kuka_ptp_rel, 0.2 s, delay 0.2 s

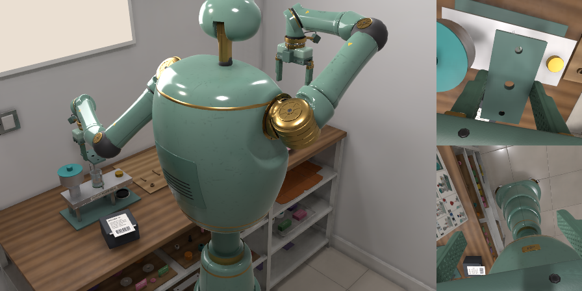R joints 123 8 -97 95 -90 103 -129, 347 26 582, 0 0 -100, 0 -100 0, 110. L joints -48 13 86 96 93 -123 60, -133 623 254, 0 0 -100, 100 0 0, 51. Torso joints 568. Base. Camera -766 -837 1113, 58 65 -48, 74 -68 -3

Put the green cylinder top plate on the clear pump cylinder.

L: PTP_REL {A1 0.33, A2 0.16, A3 -0.17, A4 -1.07, A5 -0.30, A6 0.30, A7 -1.28}
L: GRIP(43.9)
